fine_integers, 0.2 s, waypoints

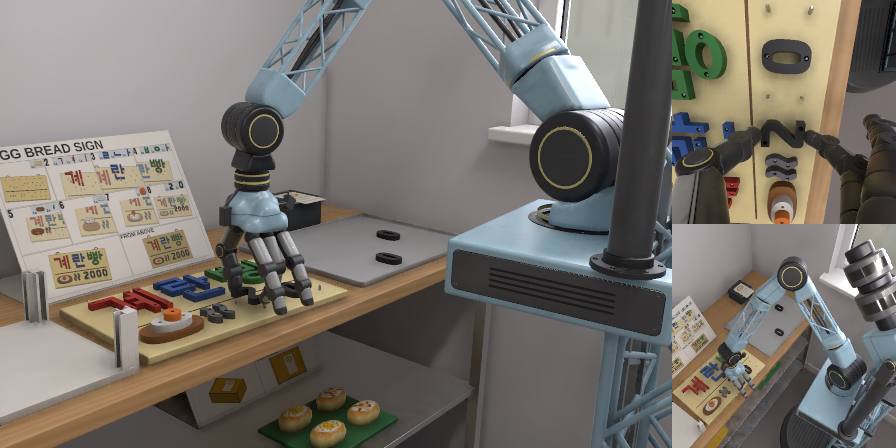R 554 210 53, 1 0 -100, -99 14 -1, 56, tips 0 -43 176, 30 108 169, 0 37 178, -30 107 170. Camera -266 1140 490, 55 -80 -25, -82 -58 3
55406,20955,5275,-20575,23670,-47,5628,0,-4280,17571,3034,10767,16915,0,3678,17783,-3034,10736,16971

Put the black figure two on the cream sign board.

55346,20922,4212,-20559,23682,-50,4195,0,-3954,17608,3034,10839,16936,0,3181,17714,-3034,10740,16967
